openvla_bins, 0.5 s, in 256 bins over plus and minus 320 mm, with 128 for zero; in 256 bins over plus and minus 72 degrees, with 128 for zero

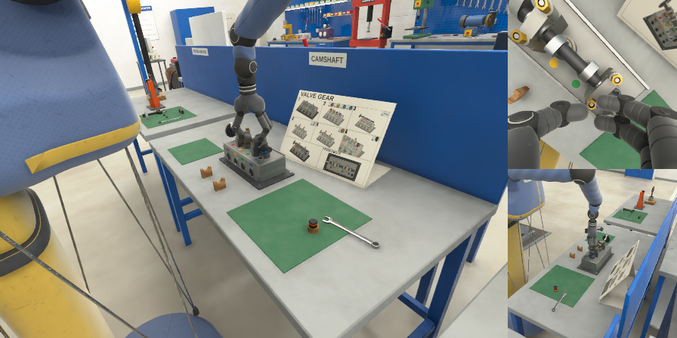R -3 -109 1023, 10 87 48, 95 6 -30, 8, tips 0 -16 159, 15 14 160, -15 13 160. Camera 539, -10 -88 -47

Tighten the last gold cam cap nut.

130 128 128 122 76 100 1 128 130 127 128 126 127 128 127 127
